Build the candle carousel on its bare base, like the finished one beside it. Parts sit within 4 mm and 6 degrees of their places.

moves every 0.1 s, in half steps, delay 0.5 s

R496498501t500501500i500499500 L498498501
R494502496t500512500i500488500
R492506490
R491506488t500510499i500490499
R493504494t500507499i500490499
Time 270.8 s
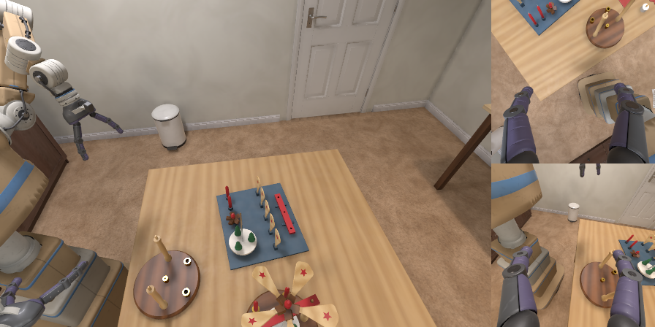C546 R384646307484545588597493521126t500426646i500574647e339613232 L379635411531594483458497409126t500575646i500426647e321555465

Rt500506500i500489500
Rt500505500i500488500
Rt500506500i500488500
Rt500507500i500488500
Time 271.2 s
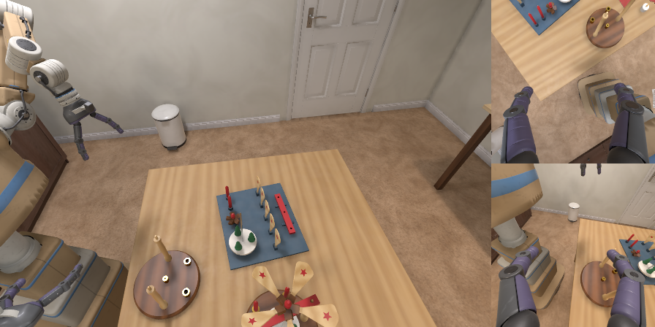C546 R383647306484545588597493521109t500437646i500562647e339613232 L379635411530594483458497409126t500575646i500426647e322555465

R496496500t500508500i500488500
R494494500t500508500i500488500
Rt500508500i500488500
Rt500508500i500488500
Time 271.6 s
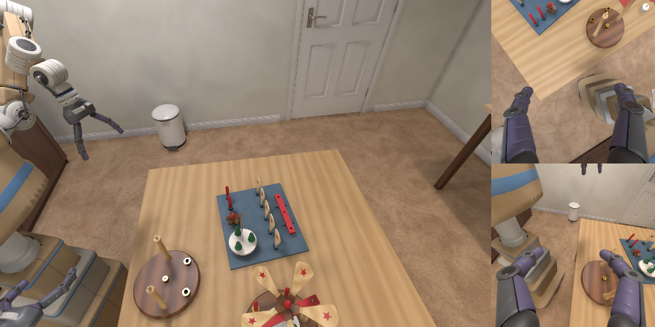C546 R383647305484545588597493521088t500444646i500549647e338614231 L379635411530594483458497409126t500575646i500426647e322555465

Rt500509500i500490500
Rt500512500i500495500
Rt500512500i500496500
R497500503t500512500i500498500
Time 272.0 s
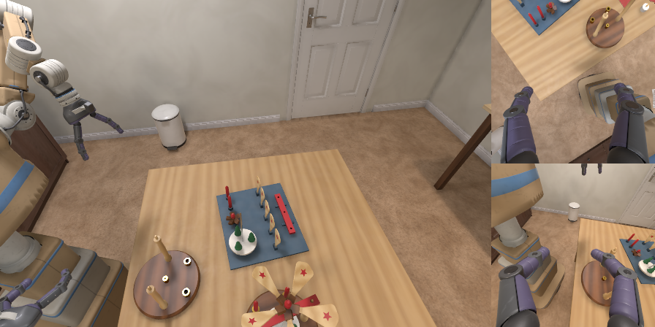C546 R383647305484545588597493521064t500454646i500535647e338614231 L379635411530594483458497409126t500575646i500426647e322555465

R497504508501500497500t500503499i500491498
R496512517502498495500t500503500i500499500
R497520527506498493500t500504499i500494498
R497526537507498491500t500502501i500503501
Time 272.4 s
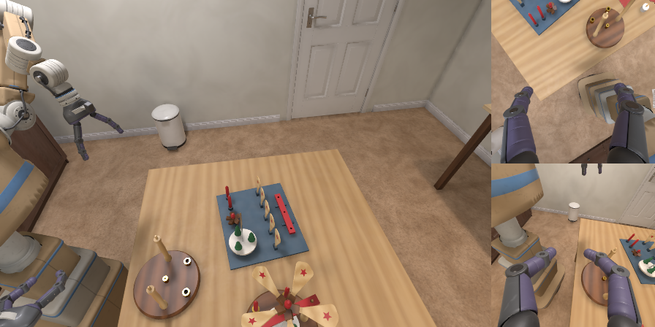C546 R383647305484545588597493521041t500467646i500525647e338614231 L379635411530594483458497409126t500575646i500426647e322555465

R496532545510498488500t500501501
R495534553512500487500i500504501
R495534560516504485500
R497530565520508484500e487578516
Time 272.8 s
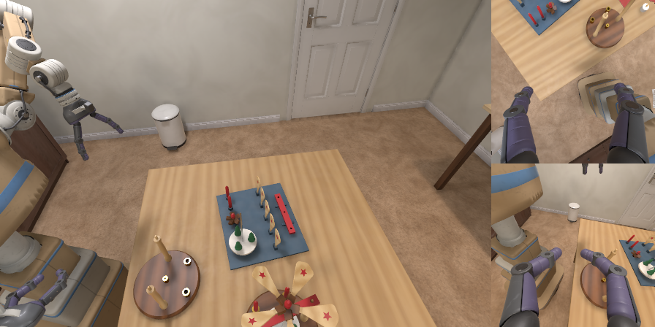C546 R383649308484544588597490522029t500474646i500520646e338615231 L379635411530594483458497409126t500575646i500426647e322555465

R500524566523512483500e479586519
R502518568526520484500e471590520
R507508562527526486500e461592521
R511500551529534487500e450596526
